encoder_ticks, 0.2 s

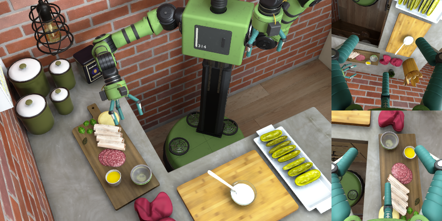R joints 59 55 -36 104 -98 73 -44, 575 -213 1157, 54 50 -68, 84 -29 46, 102. L joints 169 23 -137 70 -27 115 -150, 362 200 1441, 0 0 -100, 0 100 0, 102. Torso joints 794. Camera 1261 206 2239, -57 -22 -80, -31 95 -3
2717,2679,1643,3233,938,2880,1552,102,3967,2305,492,2839,1743,3357,346,102,794

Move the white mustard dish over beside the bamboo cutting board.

2793,2577,1533,3111,796,2940,1508,102,3966,2305,492,2838,1743,3357,346,102,794
